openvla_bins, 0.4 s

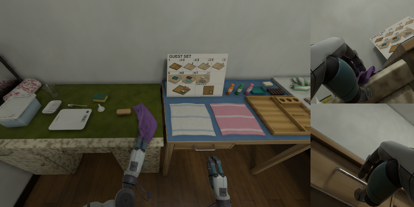R 311 335 703, -1 -53 85, 0 -85 -53, 26, tips 21 35 153, 30 81 154, 5 81 154. L -65 237 695, 14 -27 95, -9 95 28, 39, tips 21 -28 153, 30 -88 154, 6 -87 155. Base. Head 0 46. Camera 1394, 0 -70 -72

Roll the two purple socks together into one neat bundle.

128 128 128 128 128 128 56 128 128 128 128 128 128 128 128 128 128 124 123 112 126 130 55 128 123 128 128 132 128 128 133 128 128 128 128 128 128
